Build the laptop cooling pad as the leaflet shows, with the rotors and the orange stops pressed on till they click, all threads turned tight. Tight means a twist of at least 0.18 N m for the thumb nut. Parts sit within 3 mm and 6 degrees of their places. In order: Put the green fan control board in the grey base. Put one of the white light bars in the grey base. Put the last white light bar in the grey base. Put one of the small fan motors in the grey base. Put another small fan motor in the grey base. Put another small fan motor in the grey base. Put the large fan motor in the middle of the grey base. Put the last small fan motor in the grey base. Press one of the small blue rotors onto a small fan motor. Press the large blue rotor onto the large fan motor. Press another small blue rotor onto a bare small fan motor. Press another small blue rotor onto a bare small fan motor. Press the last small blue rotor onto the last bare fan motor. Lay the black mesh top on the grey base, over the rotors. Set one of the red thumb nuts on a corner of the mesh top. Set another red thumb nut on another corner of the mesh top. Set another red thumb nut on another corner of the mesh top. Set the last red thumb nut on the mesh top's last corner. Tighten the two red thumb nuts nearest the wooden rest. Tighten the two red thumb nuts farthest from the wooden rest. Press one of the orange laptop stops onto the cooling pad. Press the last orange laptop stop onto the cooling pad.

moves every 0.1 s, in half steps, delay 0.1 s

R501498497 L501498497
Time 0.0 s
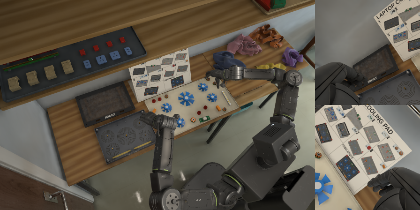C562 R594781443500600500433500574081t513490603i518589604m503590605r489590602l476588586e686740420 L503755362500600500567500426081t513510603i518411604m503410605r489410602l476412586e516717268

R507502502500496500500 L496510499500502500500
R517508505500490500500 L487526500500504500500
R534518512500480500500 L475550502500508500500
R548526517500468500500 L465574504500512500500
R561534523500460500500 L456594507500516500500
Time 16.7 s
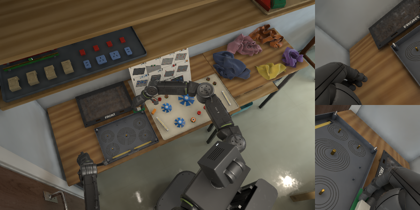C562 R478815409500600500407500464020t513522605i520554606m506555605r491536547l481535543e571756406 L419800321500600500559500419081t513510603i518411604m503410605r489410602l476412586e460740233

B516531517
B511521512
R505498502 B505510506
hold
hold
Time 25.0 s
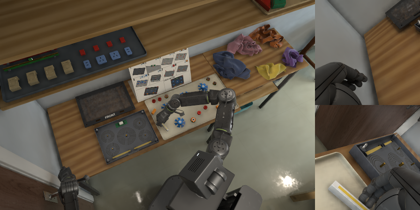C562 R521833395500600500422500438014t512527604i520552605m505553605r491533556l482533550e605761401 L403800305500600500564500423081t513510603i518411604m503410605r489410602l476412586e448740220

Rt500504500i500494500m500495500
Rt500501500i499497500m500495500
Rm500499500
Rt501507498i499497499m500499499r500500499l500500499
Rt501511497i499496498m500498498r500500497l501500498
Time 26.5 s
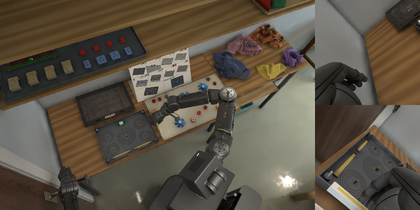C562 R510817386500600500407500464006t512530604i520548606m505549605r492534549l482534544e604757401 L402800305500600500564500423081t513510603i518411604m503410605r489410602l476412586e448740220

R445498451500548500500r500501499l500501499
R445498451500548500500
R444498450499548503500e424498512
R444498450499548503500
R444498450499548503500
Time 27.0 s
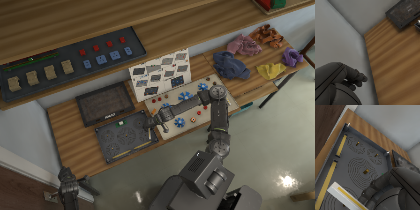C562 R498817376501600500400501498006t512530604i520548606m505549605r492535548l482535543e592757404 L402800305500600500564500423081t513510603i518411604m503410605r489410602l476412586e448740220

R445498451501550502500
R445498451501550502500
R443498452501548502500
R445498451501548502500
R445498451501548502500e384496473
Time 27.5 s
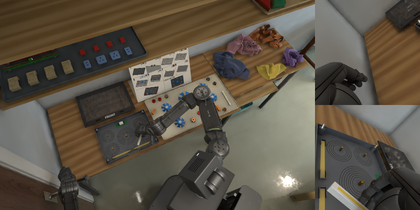C562 R486817366500600500406501533006t512530604i520548606m505549605r492535548l482535543e571760404 L402800305500600500564500423081t513510603i518411604m503410605r489410602l476412586e448740220

R445498451501548502500e379480462
R445498451500548500500e378462454
R445498451500548500500e380450442
R446498453500548500500e383436431
R446498455503548501500e386428417
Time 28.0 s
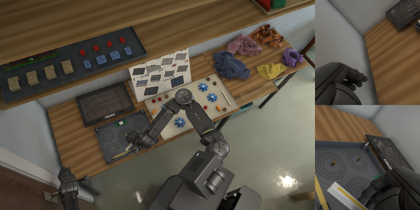C562 R473817356500600499423501564006t512530604i520548606m505549605r492535548l482535543e546755396 L402800305500600500564500423081t513510603i518411604m503410605r489410602l476412586e448740220

R446498455503548501500e392428404
R446508453503546501500e404444400
R447520453500546500500e411470396
R456536460500538500500e428492409
R472548474500526500500e448506429
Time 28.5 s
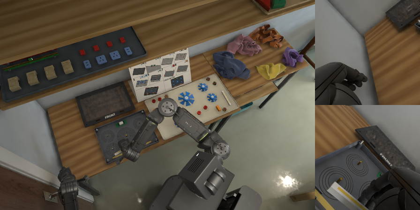C562 R461820346501600500450500586006t512530604i520548606m505549605r492535548l482535543e523743377 L402800305500600500564500423081t513510603i518411604m503410605r489410602l476412586e448740220

R487544488501514502500e470506456
R497528497e486504477
hold
hold
hold
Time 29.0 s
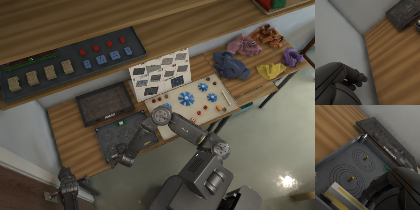C562 R458827344500600500458500591006t512530604i520548606m505549605r492535548l482535543e516743367 L402800305500600500564500423081t513510603i518411604m503410605r489410602l476412586e448740220

R501508504492502494500
R502514506483504489500
R501518508478502485500
R498518507478500485500
R499514504483500489500
R501510502492500494500t500508498r500501500
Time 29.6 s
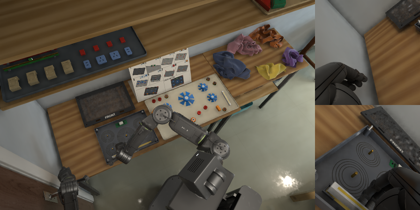C562 R458829345508599490459513590006t512530604i520548606m505549605r492535548l482535543e517746370 L402800305500600500564500423081t513510603i518411604m503410605r489410602l476412586e448740220

R500506500
R497502499
R497502499499500503500
R500502500498502505500
R503502503
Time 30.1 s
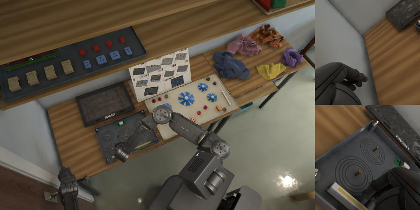C562 R458831345510598486460517590006t511530605i520548605m505549605r492536548l482535543e517748370 L402800305500600500564500423081t513510603i518411604m503410605r489410602l476412586e448740220

R503502503499502504500
R503502503504500505500
R504502501509500507500i500496499
R506502498513500508500
R505502496513500506500
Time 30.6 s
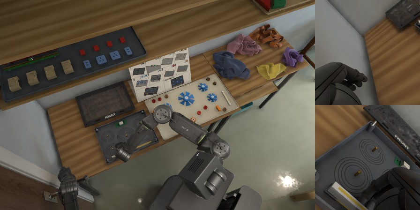C562 R458832345506599487460515590006t512529605i520548606m505548605r492536548l482535543e518748371 L402800305500600500564500423081t513510603i518411604m503410605r489410602l476412586e448740220

hold
hold
hold
Rt501507498i499497499m500497499
Rt500502500i500499500m500499500
Rt500499500i500501500m500501500
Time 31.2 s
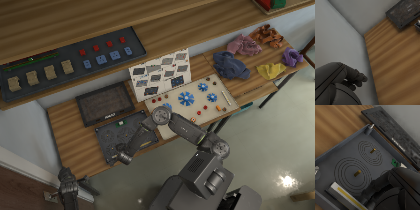C562 R458832345504600492460508591006t512529605i521548606m505549605r492536548l482535543e517748369 L402800305500600500564500423081t513510603i518411604m503410605r489410602l476412586e448740220

Rt500499500i500501500m500501500
Rt500498500i500502500m500502500
Rt500498500i500503500m500503500
Rt500498500
Ri500503500m500501500r500500501l500500501
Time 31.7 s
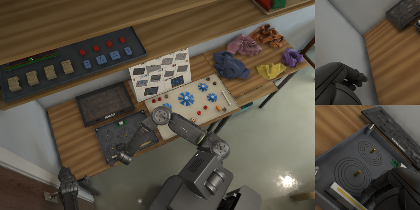C562 R458832345504600492460508591011t512527605i521550606m505551605r492536548l482535543e517748369 L402800305500600500564500423081t513510603i518411604m503410605r489410602l476412586e448740220

hold
Rt500498500
hold
R503498501495500498500e500498500
R503498501488500496500t500497500
R503494501485500495500
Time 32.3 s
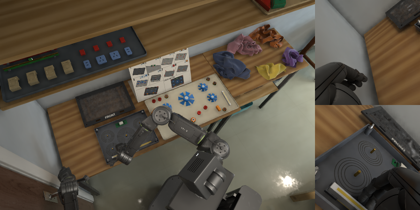C562 R458832345504600492460509591013t512527605i521553606m505552605r492536549l481535544e517748369 L402800305500600500564500423081t513510603i518411604m503410605r489410602l476412586e448740220

R503492501488500496500
R503486501492500496500t500497500
R501482502
R503466501
R506450506t500501500
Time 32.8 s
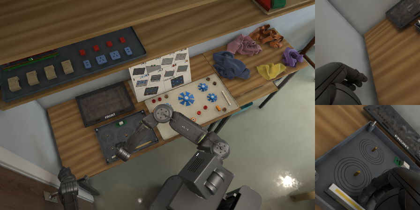C562 R458830345507599484460517590016t512524604i521553606m505552605r492536549l481535544e518747372 L402800305500600500564500423081t513510603i518411604m503410605r489410602l476412586e448740220

R528434524503502501500t500502500r500499502l500500501e527448522
R550430546504506501500t500503500i499499499r500499503l501498503e542424530
R577446568504510501500r500500503e556422540
R593466584504512501500r500500502l500500502e568424542
R602484592506512500500r500500502l500500502e574440548
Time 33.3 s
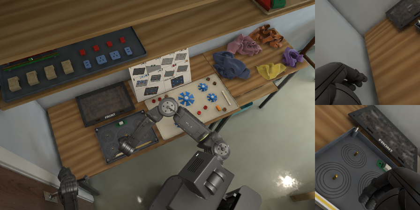C562 R464818351506599486462515591014t512526605i520552605m505552605r492535552l482533547e525736377 L402800305500600500564500423081t513510603i518411604m503410605r489410602l476412586e448740220

R603492595506512500500e579458551
R605494595506514500500t501500500e585472555
R605496595506514500500r500499501l500500501e594486558
R605496595506514500500l500500501e605500563
R606496597506512500500e608506555
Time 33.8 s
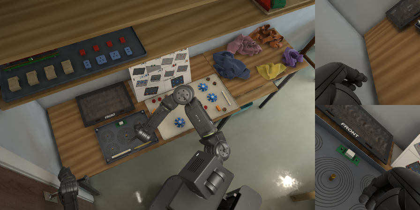C562 R486816371504599490471511595013t513526605i520552605m505552605r492535554l482533549e543726388 L402800305500600500564500423081t513510603i518411604m503410605r489410602l476412586e448740220

R606496597506512500500r500500501e615506549
R605496595506512500500e620504541
R605496595506514500500
R605498595506514500500e636534533
R605498595507514502500e652560528
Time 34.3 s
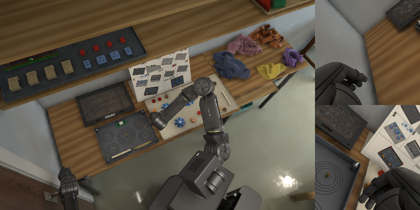C562 R507815391502600493479507598013t513526605i520552605m505552605r492534555l482533550e569727398 L402800305500600500564500423081t513510603i518411604m503410605r489410602l476412586e448740220

R604498593507514502500e661580518
R603498593507514502500e658592502
R599498588506512500500e646600487
R586498576506510500500e619588477
R567498559506510500500
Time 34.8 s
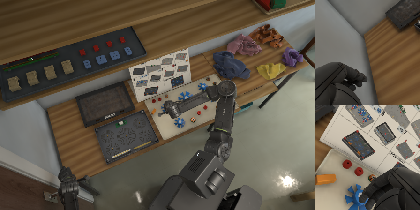C562 R528814411500600497488503599013t513526605i520552605m505552605r492534555l482533550e602743401 L403800305500600500564500423081t513510603i518411604m503410605r489410602l476412586e448740220

R542498536
hold
hold
R503500501
hold
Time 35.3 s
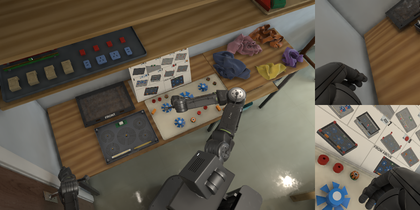C562 R537814419500600499493501600013t513526605i520552605m505552605r492534555l482533550e614752397 L402800305500600500564500423081t513510603i518411604m503410605r489410602l476412586e448740220

hold
R501496497 L502496499
R501486497e496484501 L502486499e499486503
R501470497e496468501 L501470497e499470503
R502454499e496452501 L501454497e499454503
R502440499e498444501 L501442497e501446502
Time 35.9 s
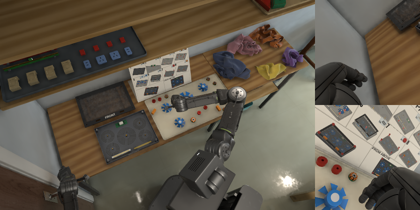C562 R537811419500600500493500600013t513526605i520552605m505552605r492534555l482533550e614750397 L402797305500600500564500423081t513510603i518411604m503410605r489410602l476412586e448738220

R501436497e500446500 L502438499e501448502
R501444497e498452501 L502444499e501452502
R502452499e498454501 L502450499e499456503
R502454499e496452501 L501452497e499454503
R502450499e496450501 L501450497e499452503
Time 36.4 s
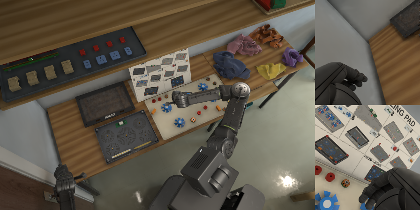C562 R537800419500600499493501600013t513526605i520552605m505552605r492534555l482533550e614740397 L403785305500600500564500423081t513510603i518411604m503410605r489410602l476412586e448727220

R501448497e496448501 L501450497e499452503
R501450497e496448501 L501450497e499452503
R502450499e496448501 L501450497e499452503
R502450499e496448501 L502450499e499450503
R502448499e496446501 L502448499e499448503
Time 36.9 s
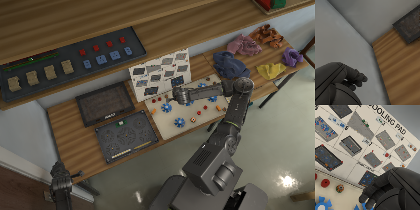C562 R537789419500600500493500600013t513526605i520552605m505552605r492534555l482533550e614730397 L402775305500600500564500423081t513510603i518411604m503410605r489410602l476412586e448717220

R501454497e494444502 L502454499e498448505
R501464497e492450503 L501466497e498458505
hold
hold
hold
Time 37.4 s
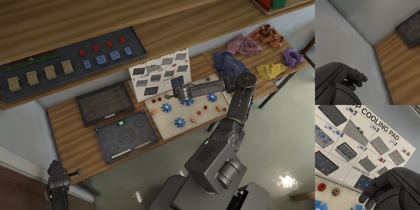C562 R537782419500600500493500600013t513526605i520552605m505552605r492534555l482533550e614719397 L402768305500600500564500423081t513510603i518411604m503410605r489410602l476412586e448707220

hold
R502498499 B499500494
B496499480
B493498463
B490497448
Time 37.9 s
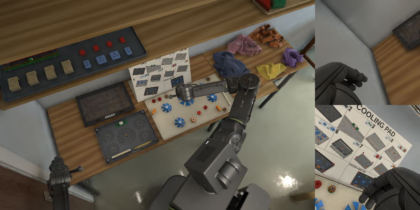C562 R543782419500600500497500600013t513526605i520552605m505552605r492534555l482533550e617719396 L404768311500600500561500420081t513510603i518411604m503410605r489410602l476412586e447707222

B489497438
B488497434
B488497435
B489497442
B491498453
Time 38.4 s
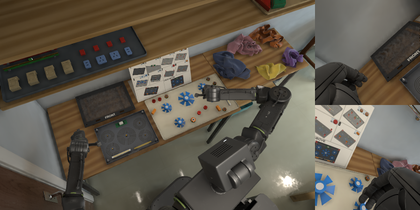C562 R583782418500600500519501598013t513526605i520552605m505552605r492534555l482533550e648720379 L423767344500600500541500409081t513510603i518411604m503410605r489410602l476412586e444707247

B494498469
B498499486
hold
hold
hold
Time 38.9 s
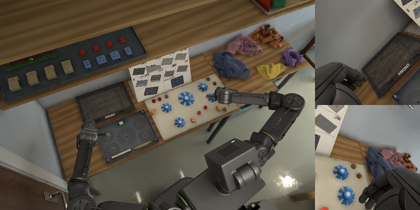C562 R596782416500600500527501596013t513526605i520552605m505552605r492534555l482533550e661719369 L431767354500600500534500406081t513510603i518411604m503410605r489410602l476412586e445707259

hold
hold
hold
hold
hold
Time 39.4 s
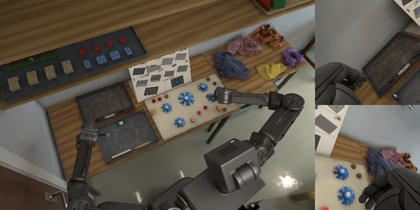C562 R596782415500600500527500596013t513526605i520552605m505552605r492534555l482533550e661719369 L431767354500600500534500406081t513510603i518411604m503410605r489410602l476412586e445707258

R510508505500508500500t500495500i500505500m500505500
R521520512500516500500
R538536523500528500500
R549548532500538500500e489506512
R556556538500544500500e486510515
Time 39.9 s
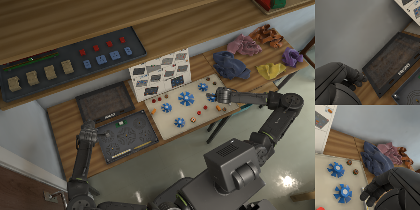C562 R600786418499600499537501593023t513522605i520557605m505557605r492534555l482533550e660719370 L430767354500600500534500406081t513510603i518411604m503410605r489410602l476412586e445707258

R559558541502546499500e483514519
R561560542501548497500e479516520 Le500500500
R561560540501548497500e476514523
R561560540502548499500e471512527
R561560540502548499500e468508528
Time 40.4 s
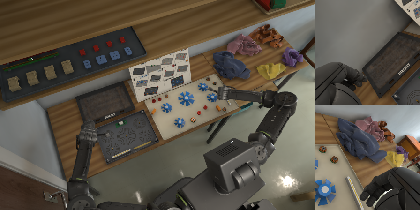C562 R612799427500600499566501575023t513522604i520557605m505557605r492534555l482533550e657722373 L430767354500600500534500406081t513510603i518411604m503410605r489410602l476412586e445707258

R561560540502548499500e461512528 Le499502504
R561562540500548500500e457512530
R559568541500546500500
R556574540502544499500
R542572530502534499500
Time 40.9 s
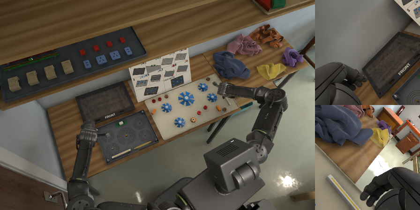C562 R625813436499600499588501547023t513521604i520557605m505557605r492534555l482533550e649725379 L430767354500600500534500406081t513510603i518411604m503410605r489410602l476412586e445708258

R528564520502522499500e460540518
R513540508502512499500
hold
R501504497
hold
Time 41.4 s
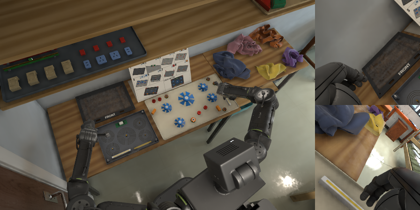C562 R630824440500600500594500535023t513521605i520557605m505557605r492534555l482533550e641731383 L430767354500600500534500406081t513510603i518411604m503410605r489410602l476412586e445708258

hold
R505504509
R510512522
R514526533
R514536535499498498500e462542511
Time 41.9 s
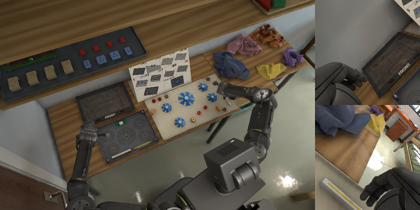C562 R631825442500600500594500535023t513521604i520557605m505557605r492534555l482533550e640732383 L430767354500600500534500406081t513510603i518411604m503410605r489410602l476412586e445708258

R511542526
R507540513
R503526501
hold
hold
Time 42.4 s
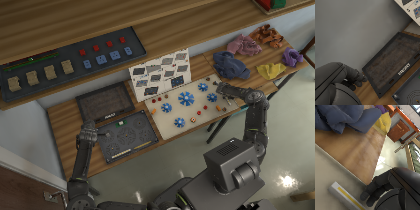C562 R633833446500600499594500535023t513521604i520557605m505557605r492534555l482533550e634739385 L430767354500600500534500406081t513510603i518411604m503410605r489410602l476412586e445708258

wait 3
R499498498
hold
hold
Rt500506500i500496500m500495500
hold
Ri500496500m500495500
Rt500505500i500496500m500495500
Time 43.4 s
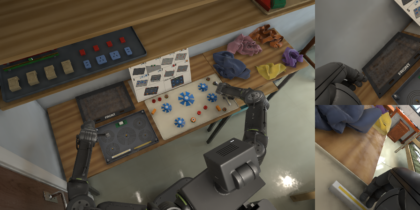C562 R632833446501600500593500536016t513525605i520554605m505553605r492534555l482533550e634740385 L430767354500600500534500406081t513510603i518411604m503410605r489410602l476412586e445708258

Rt500504500i500496500m500495500
Rt500504500i500496500m500495500
Rt499500500i500496500m500499500
Ri500495500
Rt500505499i500499500m500497499
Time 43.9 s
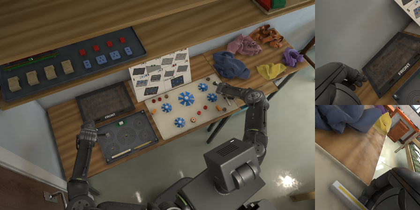C562 R632833446501600500593500536008t513529605i520549605m505549606r492534555l482533550e634740385 L430767354500600500534500406081t513510603i518411604m503410605r489410602l476412586e445708258

Rt501511497i499499499m500495498r500500498l500500499
R499486498i499499499l501500498
R499466498t501510497i499496499m500494498r500500497
R490440495500498500500i499495498l501500498
R471416489500492500500r500500498l500500498
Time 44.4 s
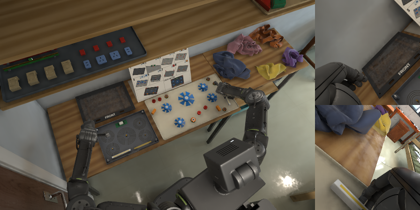C562 R632831446501600500593500536006t513530605i520550606m505548606r492534553l482533548e635738385 L430767354500600500534500406081t513510603i518411604m503410605r489410602l476412586e445708258

R439418483500484500500r500500498l500500498
R405440476500474500500
R380468472500468500500t500509497i500496499r500500498l500501498e477484512
R367486470500464500500e458490519
R364494467500462500500e445496524
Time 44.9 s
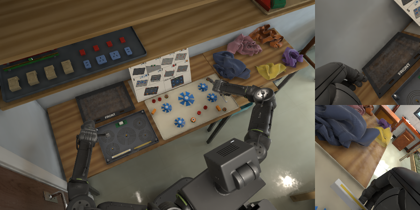C562 R618818443501600500588499547006t513530605i520549605m506548606r492534550l482533545e639731384 L431767354500600500534500406081t513510603i518411604m503410605r489410602l476412586e445708258

R362496463498462501500r499501499l500501499e443498520
R365498458498462501500e441502519
R367498453499460503500e438504517
R368500451501460502500e436504516
R370498448501460502500e431502516
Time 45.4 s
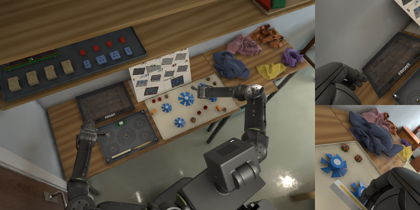C562 R589817436501600500571499570006t513530605i520549605m506548606r491535549l482535544e627731389 L430767354500600500534500406081t513510603i518411604m503410605r489410602l476412586e444707258

R372498443500460500500
R374498438500460500500
R375498433500460500500e422504506
R378500430499460503500e408492504
R381498427499460503500e411488501
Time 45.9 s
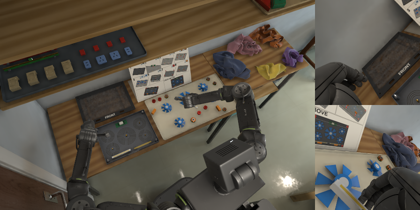C562 R561817424501600501548499588006t513530605i520549605m506548606r491535549l482535544e613732391 L430767354500600500534500406081t513510603i518411604m503410605r489410602l476412586e445708258

R384498424498460501500e412494497
R387498419500460500500e414502492
R389498414500460500500e415504487
R392498410501460502500
R396498407499460503500e419506480
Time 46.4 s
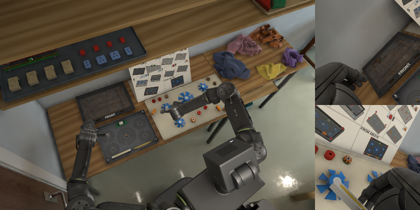C562 R536817408501600501520499598006t513530605i520549605m506548606r491535549l482535544e594730391 L430767354500600500534500406081t513510603i518411604m503410605r489410602l476412586e445708258

R399498404499462503500e405494472
R402498401500462500500e403490466
R406498400500462500500e408496462
R411500396500462500500e420508460
R412500393498462501500e426512458
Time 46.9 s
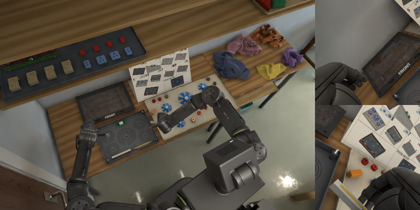C562 R514817388501600501491499600006t513530605i520549605m506548606r491535549l482535544e575730385 L430767354500600500534500406081t513510603i518411604m503410605r489410602l476412586e445708258

R415498390498462501500e429512455
R418506393499462503500
R421522396501464502500e442542448
R437540418501470502500e461564454
R463552447e484576465
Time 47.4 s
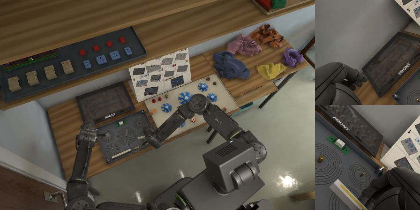C562 R495818366501600501464500593006t513530605i520549605m506548606r491535549l482535544e559734375 L430767353500600500534500406081t513510603i518411604m503410605r489410602l476412586e445708258

R485548476e498568477
Rm499494497r500501499
hold
R504502501
hold
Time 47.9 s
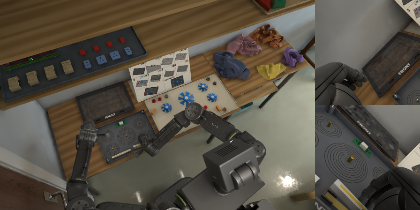C562 R489826359500600501457500590006t513530605i520549605m505547606r491536548l482535544e557745370 L430767354500600500534500406081t513510603i518411604m503410605r489410602l476412586e445707258

hold
hold
R503500501
R505500502
hold
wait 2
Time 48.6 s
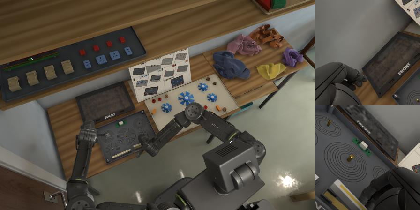C562 R490827359500600501457499590006t513530605i520549605m505547606r491536548l482535544e558745371 L430767354500600500534500406081t513510603i518411604m503410605r489410602l476412586e445707258

hold
R503506501494490494500
R503514503490482489500
R502516506484482484500
R500516506480490486500
R499512504483496489500
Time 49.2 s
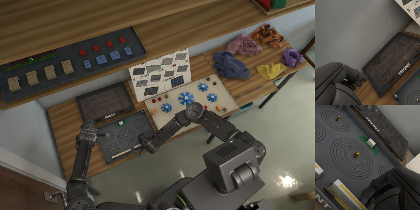C562 R490829360507600495450508586006t513530605i520549605m505547606r491536548l482535544e558745371 L430767354500600500534500406081t513510603i518411604m503410605r489410602l476412586e445707258

R500510500
R499504498
R497502497
R497500499499500503500
R500502500499502504500
